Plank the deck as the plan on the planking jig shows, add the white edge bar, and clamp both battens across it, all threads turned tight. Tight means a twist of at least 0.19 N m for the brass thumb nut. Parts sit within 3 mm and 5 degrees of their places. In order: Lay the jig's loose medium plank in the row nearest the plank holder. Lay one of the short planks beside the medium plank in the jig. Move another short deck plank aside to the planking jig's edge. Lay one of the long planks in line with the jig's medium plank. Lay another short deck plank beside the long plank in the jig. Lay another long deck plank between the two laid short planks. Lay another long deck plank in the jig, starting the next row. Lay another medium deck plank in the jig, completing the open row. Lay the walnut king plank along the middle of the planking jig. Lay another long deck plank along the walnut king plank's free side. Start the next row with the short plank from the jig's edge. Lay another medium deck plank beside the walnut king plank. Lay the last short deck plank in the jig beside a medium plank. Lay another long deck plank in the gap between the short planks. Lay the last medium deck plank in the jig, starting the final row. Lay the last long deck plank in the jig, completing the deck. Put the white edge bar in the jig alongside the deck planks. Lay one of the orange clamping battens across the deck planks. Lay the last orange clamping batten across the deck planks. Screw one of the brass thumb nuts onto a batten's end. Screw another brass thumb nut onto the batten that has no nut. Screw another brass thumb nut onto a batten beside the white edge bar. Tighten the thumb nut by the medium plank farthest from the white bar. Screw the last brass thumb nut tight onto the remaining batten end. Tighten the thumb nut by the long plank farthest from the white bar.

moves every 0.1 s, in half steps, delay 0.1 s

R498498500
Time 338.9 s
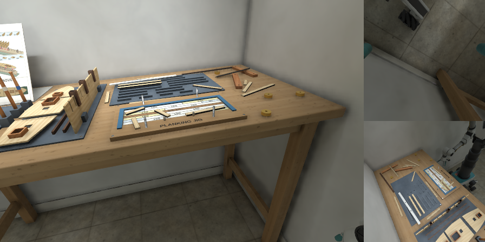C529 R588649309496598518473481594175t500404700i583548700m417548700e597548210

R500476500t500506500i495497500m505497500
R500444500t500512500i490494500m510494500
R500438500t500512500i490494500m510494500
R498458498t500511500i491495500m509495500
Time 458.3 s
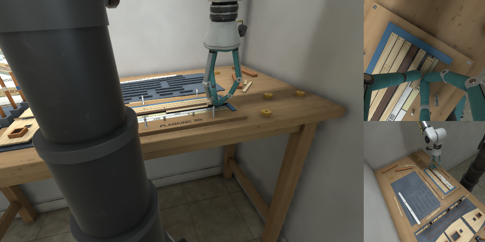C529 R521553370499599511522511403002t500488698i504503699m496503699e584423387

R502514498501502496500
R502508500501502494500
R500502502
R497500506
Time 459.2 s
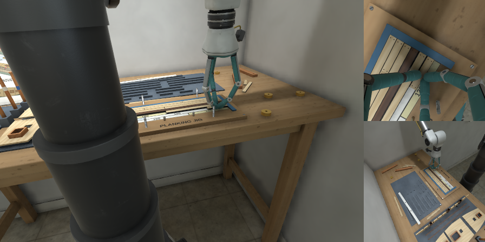C529 R521555372502599511521510403002t500488698i504503699m496503699e583425388

Rt500498500i504502499m496502499
R498494500t500492501i513507501m487507501
R496482499t500491502i513507502m487507502
R494466503t500494501
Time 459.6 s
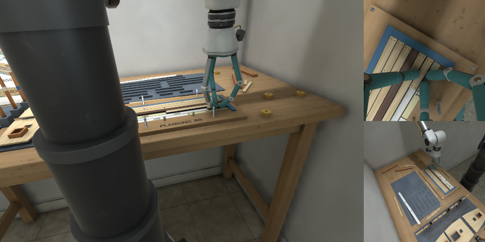C529 R521555372502599511521510403023t500481699i515509699m485509699e584425388

R487446518498500500500
R482432540496500499500
R470438573494500501500
R460452600492500503500
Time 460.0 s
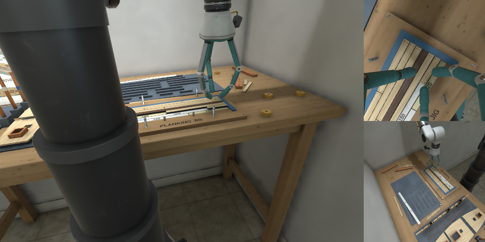C529 R519545378502600509521508403028t500479700i517510700m482510700e586418386

R452472619490500503500
R451486623490500503500
R452494613492500503500
R459498595494500503500
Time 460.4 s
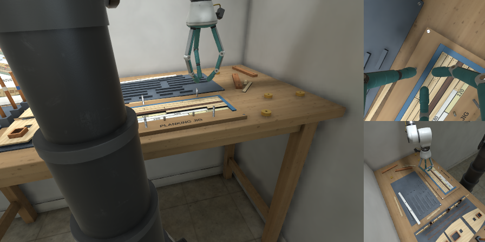C529 R510541399501600502521502402029t500479700i517510700m482510700e583420389

R470502573496500501500
R479504550
R488504527
hold
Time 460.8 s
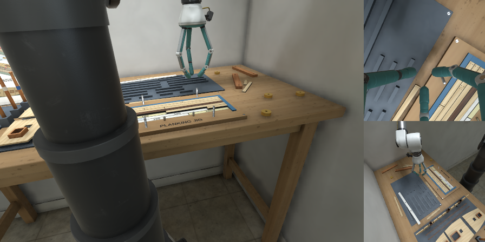C529 R506542410500600500521500402029t500479700i517510700m482510700e580424392

hold
R498498498
hold
B500500499
B496501489
